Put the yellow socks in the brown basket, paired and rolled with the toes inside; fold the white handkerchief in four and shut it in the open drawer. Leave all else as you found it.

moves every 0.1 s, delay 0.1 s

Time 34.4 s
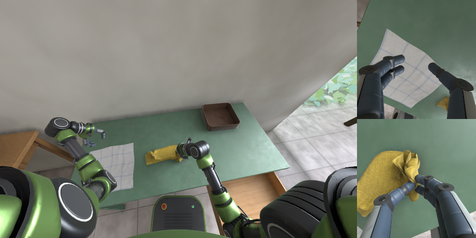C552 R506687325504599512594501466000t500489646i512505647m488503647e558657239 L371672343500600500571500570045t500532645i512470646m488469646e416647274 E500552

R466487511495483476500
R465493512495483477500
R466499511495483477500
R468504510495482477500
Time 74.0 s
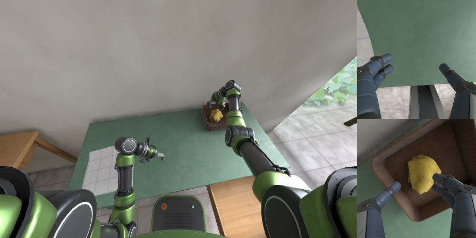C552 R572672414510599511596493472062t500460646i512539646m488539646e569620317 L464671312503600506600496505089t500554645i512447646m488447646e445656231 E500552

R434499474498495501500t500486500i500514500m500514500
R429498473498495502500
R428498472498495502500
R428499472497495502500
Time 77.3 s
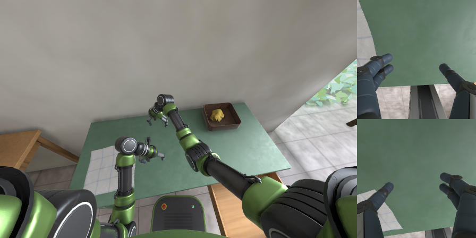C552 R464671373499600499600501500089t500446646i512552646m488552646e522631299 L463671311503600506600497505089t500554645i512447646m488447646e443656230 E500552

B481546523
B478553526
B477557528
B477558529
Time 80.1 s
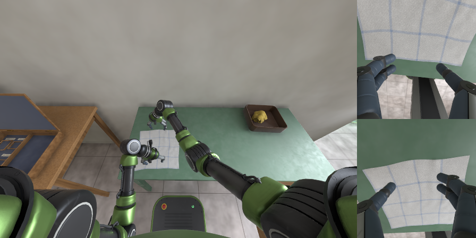C552 R463686374500600500600500501076t500452646i512544646m488545646e524631299 L464686313501600502600499503074t500545645i512454646m488454646e446656229 E500552

R498534499t500505500i500495500m500495500 L500534501t500495500i500505500m500505500
R499527499t500505500i500495500m500495500 L500527500t500495500i500505500m500505500
R500519499t500505500i500495500m500495500 L500520499t500495500i500505500m500505500
R501513499t500505500i500495500m500495500 L500514499t500495500i500505500m500505500
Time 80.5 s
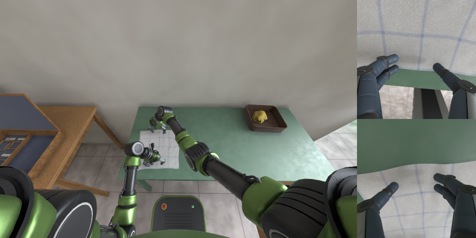C552 R462697374500600500600500502065t500457646i512539646m488540646e523630300 L463697313500600500600500502062t500539645i512460646m488460646e446655228 E500552

R501507499t500505500i500495500m500495500 Lt500495500i500505500m500505500
R501503499500500500500t500505500i500495500m500495500 L501503499t500495500i500505500m500505500
Rt500505500i500495500m500495500 Lt500495500i500505500m500505500
Rt500505500i500495500m500495500 Lt500495500i500505500m500505500
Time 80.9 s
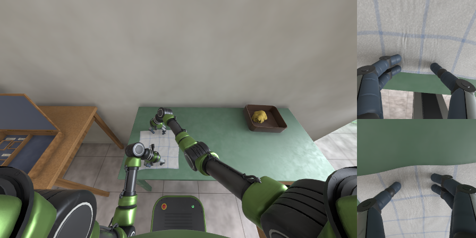C552 R462698374500600500600500502055t500462646i512534646m488535646e523630301 L463698314500600500600500502053t500535645i512465646m488464646e446655228 E500552

Rt500505500i500495500m500495500 Lt500495500i500505500m500505500
Rt500505500i500495500m500495500 Lt500495500i500505500m500505500
Rt500505500i500495500m500495500 Lt500495500i500505500
Rt500505500i500495500m500495500 Lt500495500i500505500m500504500
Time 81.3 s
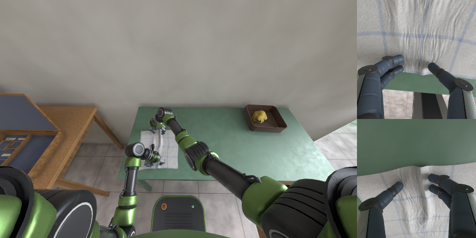C552 R462698374500600500600500502045t500467646i512529646m488530646e523630301 L463698314500600500600500502044t500530645i512469646m488469646e446655228 E500552

Rt500505500i500495500m500495500 L500502500i500505500m500504500
Rt500505500i500495500m500495500 Lt500496500i500505500m500504500
Rt500505500i500495500m500495500 Lt500496500i500505500m500504500
R501501498t500505500i500496500m500495500 Lt500496500i500505500m500504500
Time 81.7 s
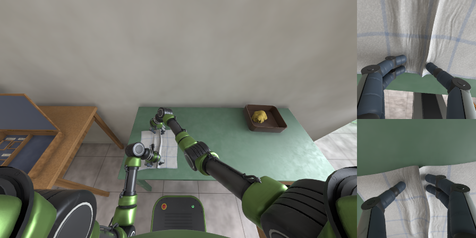C552 R462698374500600500600500502035t500472646i512523646m488524646e523630301 L463698314500600500600500502036t500526645i512474646m488472646e446655228 E500552

Rt500505500i500496500m500495500 Lt500496500i500505500m500504500
Rt500505500i500496500m500495500 Lt500496500i500504500m500504500
Rt500505500i500496500m500495500 Lt500496500i500504500m500504500
Rt500505500i500496500m500495500 Lt500496500i500504500m500504500
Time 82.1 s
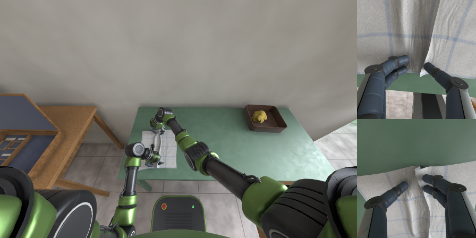C552 R462698374500600500600500502025t500477645i512519646m488519647e523630301 L463698314500600500600500502027t500522645i512479646m488477646e446655228 E500552

Rt500505500i500496500m500495500 Lt500496501i500504501m500504501
Rt500505500i500496500m500495500 Li500504501
R502502498t500505500i500496500m500495500 Lt500496500i500505500m500504500
Rt500505500i500496500m500495500 Lt500495500i500506500m500505500
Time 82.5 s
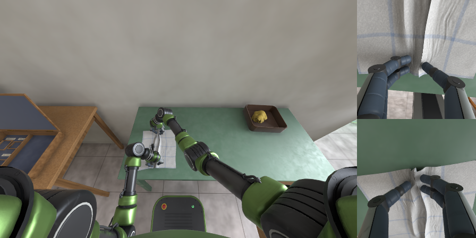C552 R462698374500600500600500502014t500483645i512514646m488513647e523630301 L463698314500600500600500502019t500518645i512483647m488480647e446655228 E500552

Rt500505500i500496500m500495500 L501503499t500495500i500506500m500505500
Rt500504500i500496500m500495500 Lt500496500i500505500m500505500
Rt500504500i500495500m500495500 Lt500496500i500505500m500505500
Rt500504500i500495500m500495500 Lt500496500i500505500m500504500
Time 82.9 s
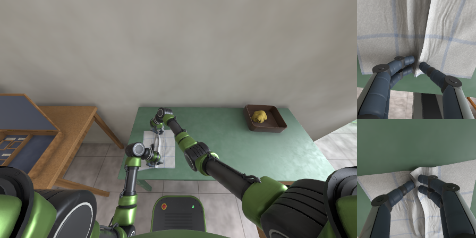C552 R462698374500600500600500502005t500487645i512510646m488509647e523630301 L463698314500600500600500502008t500512645i512489647m488486646e445655228 E500552

Rt500504500i500495500m500495500 Lt500496500i500505500m500504500
R501501499t500505500i500495500m500494500 L500501499t500496500i500505500m500504500
R501495499t500502500i500495500m500494500 L500495499i500505500m500504500
R501488499t500500499i500494500m500499500 L500488499t500496500i500505500m500504500
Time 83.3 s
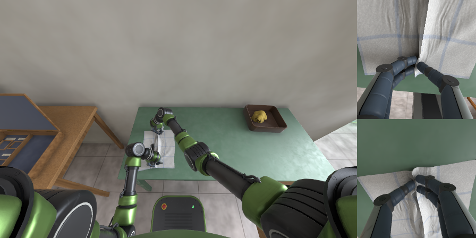C552 R462698374500600500600500502000t500489646i512506647m488506648e523630301 L463698314500600500600500502000t500509645i512493647m488490646e445655228 E500552

R501481499t500506498i500495498m500494498 L500481500t500495500i500506500m500505500
R500477498t500516492i500489494m500487493 L501478499i500506499m500505500
R501483498t500525487i500483490m500481490 L501483498t500499499m500506499
Rt500527485i500481489m500479488 Li500505498m500507499
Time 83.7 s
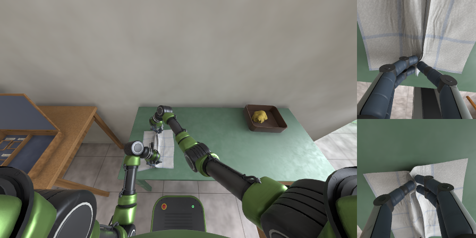C552 R462692374500600500600500502000t500489646i512504647m488505647e523631299 L463692314500600500600500502000t500510647i512494648m488492648e446656229 E500552

Rt500526486 Lm500508499
Lt500487495i500510495m500508496
Lt500478490i500517492m500513493
Lt500471484i500522488m500518489
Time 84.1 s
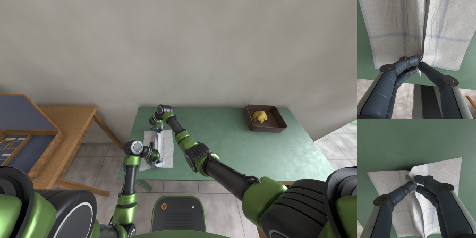C552 R462691374500600500600500502000t500490645i512504647m488505647e523631299 L463691314500600500600500502000t500510646i512495648m488494647e446656229 E500552

hold
hold
hold
hold
R496477499500500501500 L496477499504497499500
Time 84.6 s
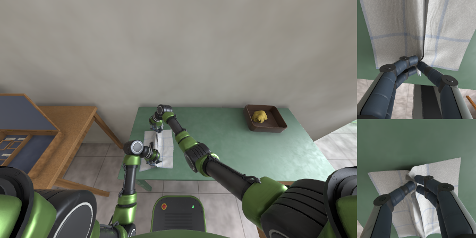C552 R462691374500600500600500502000t500490645i512504647m488505647e523631299 L463691314500600500600500502000t500509646i512495648m488495647e446656229 E500552

R491454499500500503500 L491455498508494498500
R487436499500500504500 L487437497511491496500t500474485
R489433498500500504500 L487434496511491496500
R496439499500500505500 L495441497509493499500
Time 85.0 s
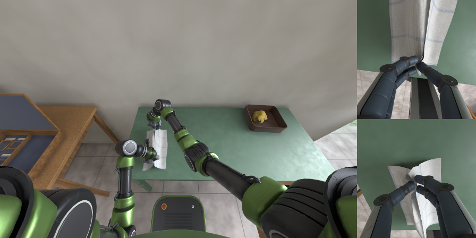C552 R459674373497600500600503502000t500490645i512504647m488505647e522630300 L460674314503599511599496510000t500508646i512495648m488495647e447655228 E500552

R506452500500500506500 L505455498505495502500
R519479501500500506500 L520481500500500506500
R530505501500500505500 L531505501494503509500
R537523500499500505500 L538522501491506511500
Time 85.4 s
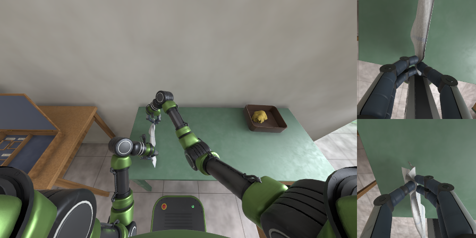C552 R463665374490600500600510502000t500490645i512504647m488505647e526631300 L464665314498599513599500512000t500508646i512495648m488495647e445656232 E500552

R540529500499500505500 L540529501490507511500
R541530500500500506500 L541531500490507511500
R541529500500500506500 L541530500492505510500
R541529500500500507500 L542529500494503510500
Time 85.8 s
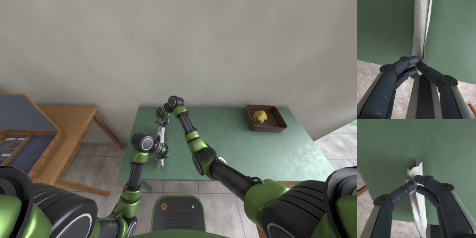C552 R476675374484599500599516502000t500490645i512504647m488505647e534638296 L477675314485599502599515504000t500508646i512495648m488495647e444657239 E500552

R542528500500500508500 L542529500497502509500
R542527500500500508500 L542528500499501509500
R541526500500500508500 L541528499500501508500
R538524500500500507500 L539526499500500507500
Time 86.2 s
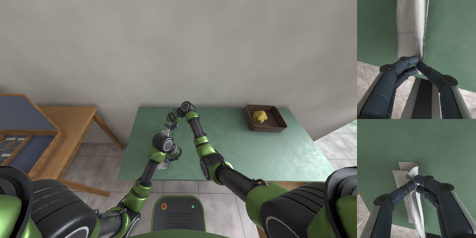C552 R489684374475597499597525502000t500490645i512505647m488505647e543642292 L490684315474597500597526502000t500508646i512495648m488495647e446657245 E500552

R535523500500500506500 L536524499500500506500
R532521500500500505500 L533522499500500504500
R531521500500500504500 L531521499500500503500
R530519500500500504500 L530521500500500503500
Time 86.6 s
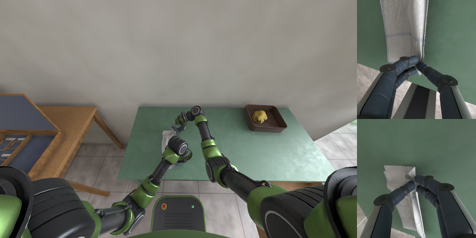C552 R501692374469595499595531502000t500490645i512505647m488505647e548644290 L502692315468595499595532502000t500508646i512495648m488495647e450656250 E500552

R528518500 L528519499
R520512500500501502500 L519514499500501502500
L510507499
hold
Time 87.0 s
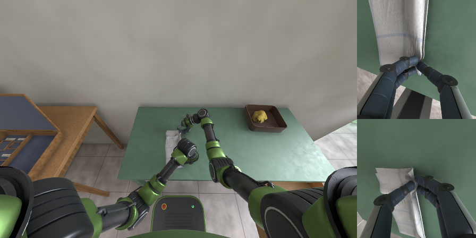C552 R508697374466594499594534502000t500490645i512505647m488505647e551645289 L509697315465594500594535502000t500508646i512495648m488495647e454656253 E500552

hold
hold
R505497500t500525486m500480489 L505498499t500475486i500521489m500517491
R511492500t500517491i500489494m500488493 L511493499t500490494i500506495m500503497
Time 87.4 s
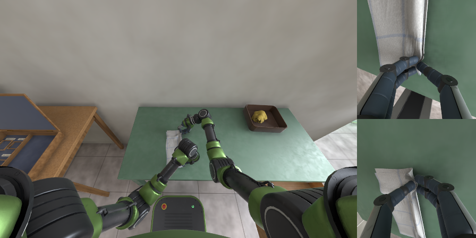C552 R509697374466594499594534501000t500490645i512505647m488505647e552645289 L510696315465594500594535502000t500508646i512495648m488495647e454656253 E500552

R516477500t500502497i500503498m500503497 L515478500t500521501i500475501m500474502
R520462499t500491500i500513500m500513499 L513463500500499499500t500541501i500460500m500458501
R530457494500503498500t500489501i500514500m500514500 L500458502500496498500t500543501i500453499m500459501
R541462489499506497500t500489502i500512501m500513501 L484463503501492497500t500531499i500468498m500473499
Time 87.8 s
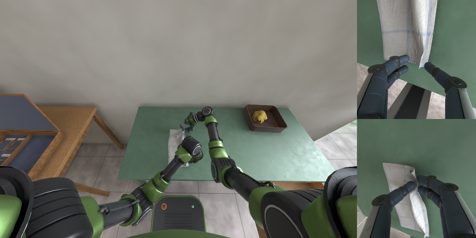C552 R515687374466594500594534501012t500484645i512514646m488514646e554645288 L514687315466594499594534503061t500540647i512463649m488462649e458655256 E500552

R552474484498510496500t500495501i500506500m500506501 L467475505502489496500t500514498i500484498m500485498
R557483482498511495500t500499500i500501500 L457484505502487496500
R560490481498512495500 L452490506503486496500
R562493481498512494500m500499500 L451493506503486496500
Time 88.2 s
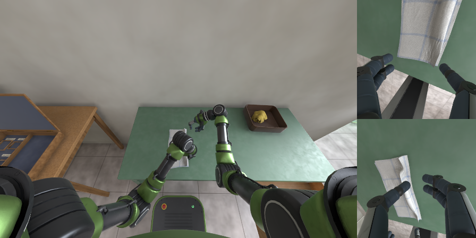C552 R534680369471596502595529489023t500480646i512519647m488520647e559649282 L502680317471596497594529517089t500554645i512447647m488448647e452656253 E500552

R562494481497513494500 L451494506503486495500
R562493480497513494500 L451494506503486495500
R562493480498513494500 L451493506503486496500
R562493480498513494500 L451493506502486496500
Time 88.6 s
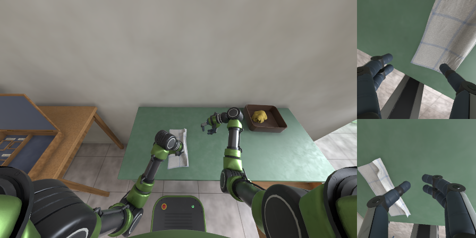C552 R556678363477597504594523474022t500480645i512519647m488519647e564651276 L485678320478598496592522533090t500554645i512447647m488447647e446657246 E500552

R562493481498512494500 L451493506502486496500
R562493481498512495500 L451494506503486496500
R562493481498512495500 L451493506503486496500
R562493481498513494500 L451493506503486496500
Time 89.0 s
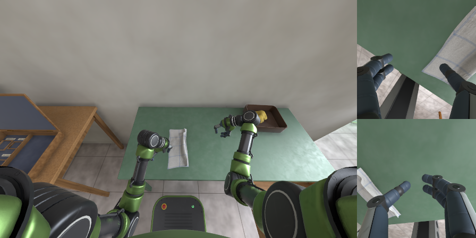C552 R577676357483598505590517460022t500480645i512519647m488519647e569651273 L469676322484599495586516549090t500554645i512447647m488447647e444657241 E500552

R562493481497513494500 L451493506503486495500
R562493481497513494500 L451494506503487495500
R562493481498513494500 L451494506503486496500
R562493481498513494500 L451494506503486496500
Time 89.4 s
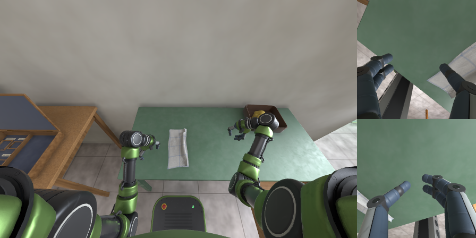C552 R598674351490599504584510446022t500480645i512519647m488519647e574651272 L453674325491600497578509562090t500554645i512447647m488447647e445657239 E500552

R562493481498513494500 L450493506503486496500
R562493481498512494500 L450493506503486496500
R562493480498512494500 L451493506502486496500
R559493482498512494500 L454494506502487496500
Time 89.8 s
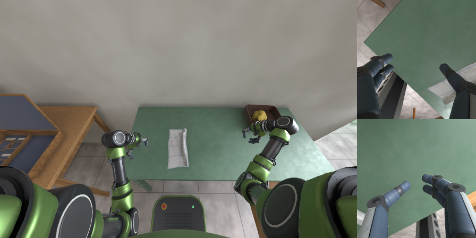C552 R620672344497600503575504434022t500480645i512519647m488519647e581649272 L436671327497600499566503575090t500554645i512447647m488447647e446657242 E500552

R541495486498509496500 L467496503502491497500
R521497493 L482498501
R506498497
hold
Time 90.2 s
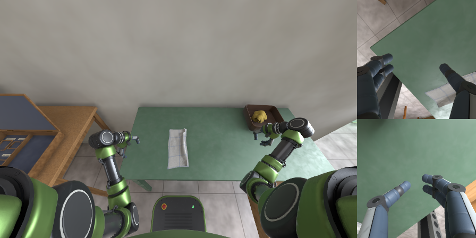C552 R630671341500600501570501428022t500480645i512519647m488519647e585647272 L428671328500600500560500580090t500554645i512447647m488447647e445657244 E500552

hold
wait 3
R498499499
hold
hold
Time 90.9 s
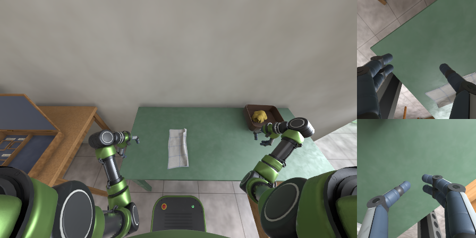C552 R630670341501600501570500428022t500480645i512519647m488519647e585647272 L428671328500600500560500580090t500554645i512447647m488447647e445657244 E500552

hold
R472500500502496503500t500504500i500496500m500496500 L513500501501505497500t500496500i500504500m500504500
R445501502503492505500t500505500i500495500m500495500 L526501503503509495500t500488500i500512500m500512500
R423502503504489507500t500505500i500495500m500495500 L536502505505513493500t500488500
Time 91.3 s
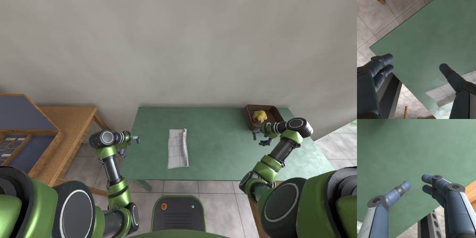C552 R623671342498600502572503431017t500483645i512516647m488517647e581649271 L431671329502600501564498577082t500550645i512451647m488451647e445657243 E500552

R417501503505488508500t500505500i500495500m500495500 L538502505505514492500t500488500i500512500m500512500
R416501503505488508500t500505500i500495500m500495500 L539502506505515492500t500488500i500512500m500512500
R417502503504488509500t500505500i500495500m500495500 L540502506505515492500t500488500i500512500m500512500
R417502503504488509500t500505500i500495500m500494500 L540502506506515492500t500488500i500512500m500512500
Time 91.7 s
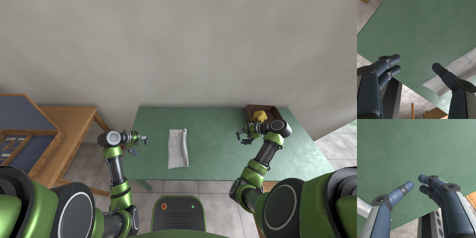C552 R595671343489599507581513442005t500488645i512511647m488511647e570653265 L445671331511599506575488565052t500535646i512466647m488466647e446657242 E500552

R417502503504488509500t500505500i500495500m500494500 L540502506506515492500t500488500i500512500m500512500
R417502502505488509500t500505500i500495500m500494500 L540502505505515491500t500488500i500512500m500512500
R417502503505488509500t500506498i500495498m500495498 L540502506505515491500t500488500i500513500m500512500
R417502503505488509500t500513493i500489495m500489495 L540502506505515492500t500494499i500505499m500505499
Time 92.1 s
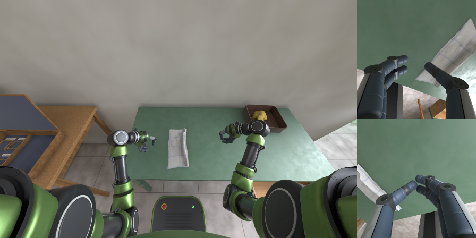C552 R567672345479597509586523455000t500494645i512505647m488505647e562655259 L459672334522597509584477549024t500521646i512479647m488479647e446657242 E500552

R417502504505488509500t500521488i500483491m500483491 L540503506505515492500t500497500i500503500m500503500
R417503503505488509500t500515492i500488494m500488494 L540503506506514492500t500495499i500504499m500504499
R419504504504489508500t500507497i500494498m500494497 L539505506505514492500t500487495i500511497m500510497
R423509503504491507500t500499500i500500501m500500501 L537511505505512493500t500498500i500502500m500502500
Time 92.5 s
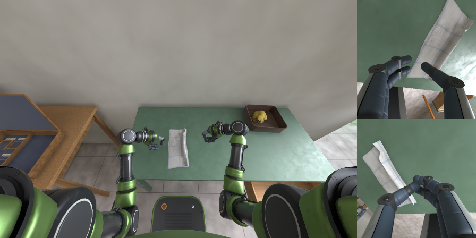C552 R539673346468594510589533468000t500498643i512503645m488502645e558656255 L473674336532594510588467533011t500514644i512486646m488485646e445657244 E500552

R429515503503493506500t500498501i500501501m500501501 L534519505503509494500t500494497i500506498m500506498
R437522502502495504500 L530530504502506496500t500506503i500496502m500497502
R445527502m500499499 L527537503i500497501
R453530502 L523541502
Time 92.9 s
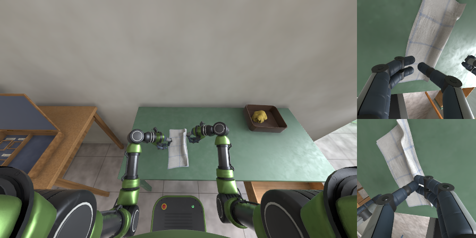C552 R517680347463593510589538475000t500495644i512504646m488504646e555656254 L484682338538592509589461524010t500514645i512487646m488487646e445657244 E500552

R461532502501500501500 L520541502
R474531501 L513536501
R487529500 L506529500
R497526500 L502518499
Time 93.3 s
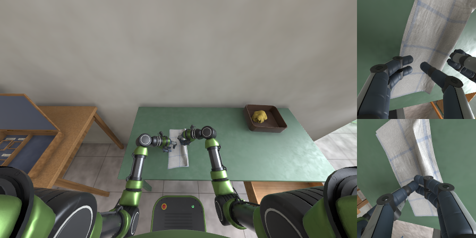C552 R506690348463592510589538476000t500495644i512504646m488504646e555656253 L489695339538592509589461524014t500516646i512485646m488485647e445657243 E500552

R502524499
R509517499
R517510499t500505498i500496498m500496498 L500501499
R523504500t500514493i500489495m500489495
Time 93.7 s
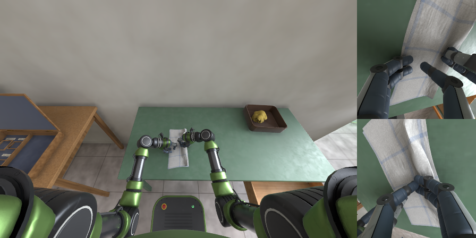C552 R508697348463592510589539476000t500496644i512504646m488504646e555656252 L490697339538592510589461524013t500516646i512485646m488486647e445657243 E500552

R526501500t500521487i500483491m500483491 Lm500499500
R526500500 Li500499501
R526498499t500518489
R527491499 Lm500498501
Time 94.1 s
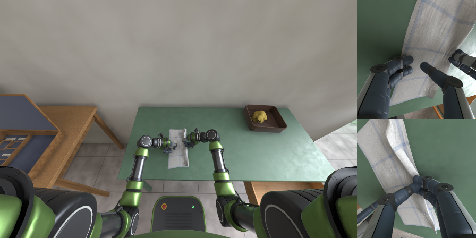C552 R517697348462592511589539476000t500499642i512502645m488502645e556656252 L489697339538592510589461524013t500516646i512486646m488486646e445657243 E500552

R528482499
R528472499 Li500498501
R526467499 Lm500498501
R518474499
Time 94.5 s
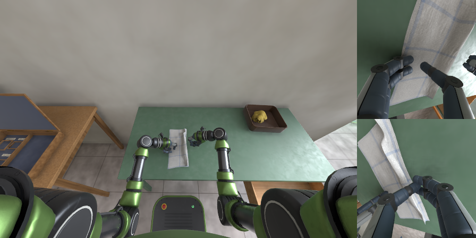C552 R526690348462592511589539476000t500499642i512502645m488502645e556656253 L489697339538592510589461524013t500516646i512486646m488486646e445657243 E500552

R510486499t500515491i500487493m500487493 Li500497501
Rt500509495i500492496m500492496 Lm500497501
Rt500502499i500497499m500497499
Rt500497502i500502501m500502501
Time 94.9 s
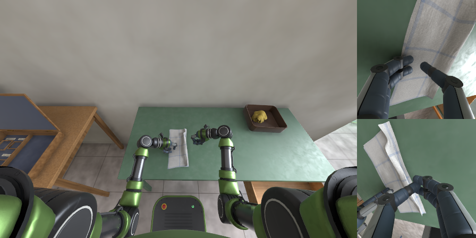C552 R529686348463592511589539476000t500498643i512502646m488502646e557656253 L489697339538592510589461524013t500516646i512486646m488486646e445657243 E500552

Rt500497501
R489501505
R472504516i500501500
R456506526 Li500497501m500497501
R447507531
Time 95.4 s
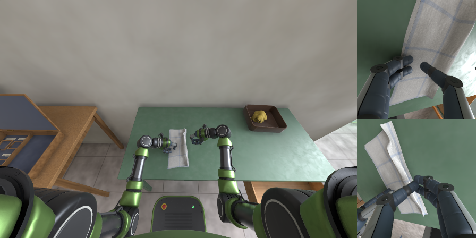C552 R524687351463592510589539476000t500496644i512504646m488504646e556656257 L489697339538592510589461524013t500516646i512485646m488485646e445657243 E500552

R449511529
R458517523
R473522518
R489522516
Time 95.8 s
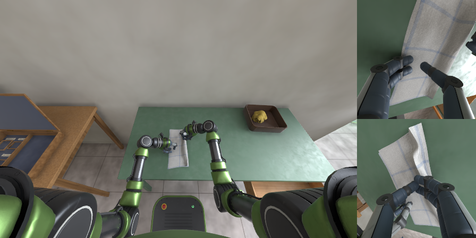C552 R508691360463592510589538476000t500496644i512504646m488504646e553654266 L490697339538592510589461524013t500516646i512485646m488485646e445657243 E500552

R503517520 Li500496502
R512510526t500503498i500497498m500497498
R516504531t500512494i500490495m500490495
R518501534t500519488i500484491m500484491 Lm500497501
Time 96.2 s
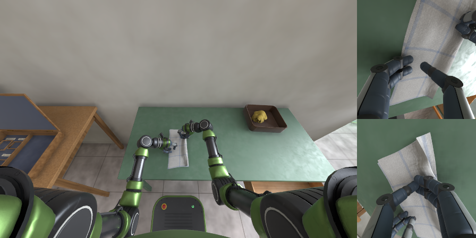C552 R508697368463592510589539476000t500496643i512503646m488503646e553652274 L490697339538592510589461524013t500516646i512485647m488485647e445657243 E500552

R518499534t500519489 Li500496501
R519499535
R517491531
R513477524t500516491i500485492m500485492
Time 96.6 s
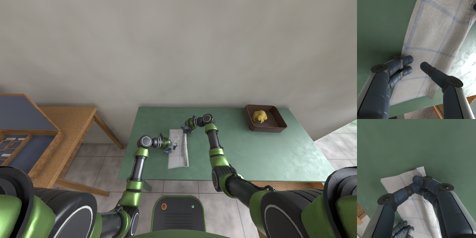C552 R515697380462592510589539476000t500500641i512502645m488501645e554647285 L490697339538592510589461524014t500516646i512485647m488485647e445657243 E500552

R507468504
R498470475
R492481447
R487491430
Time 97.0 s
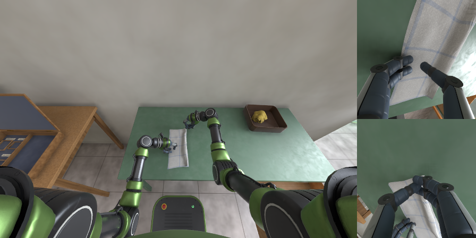C552 R516688379463592511589539476000t500500642i512501645m488501645e555649280 L490697338538592510589461524014t500516646i512485647m488485647e445657242 E500552

R486496423i500486492m500486492
R485499421t500510494i500490495m500490495
R485500420t500504498i500495498m500495498
R485500420t500498500i500500501m500500501
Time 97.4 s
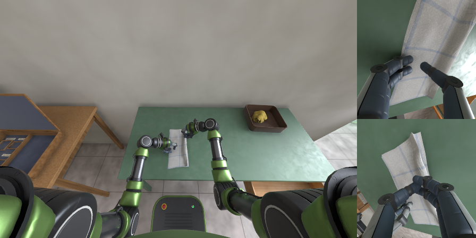C552 R512687354463592511589539476000t500500642i512502645m488502645e555656256 L490697339538592510589461524014t500516646i512485647m488485647e445657243 E500552

R486504425t500496502i500502501m500502501 Li500496501
R488511434t500497501
R492520451i500502500m500502500
R496528471 Lm500496501
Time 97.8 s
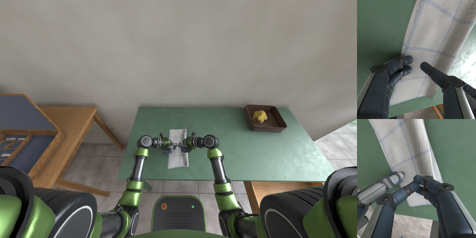C552 R507689330463592511589539476000t500496643i512503646m488503646e558656234 L490697339538592510589461524014t500516646i512485646m488485647e445657243 E500552

R504526481 Li500496502
R513518481
R521508475
R525502471t500502499i500498499m500498499 Lm500497501
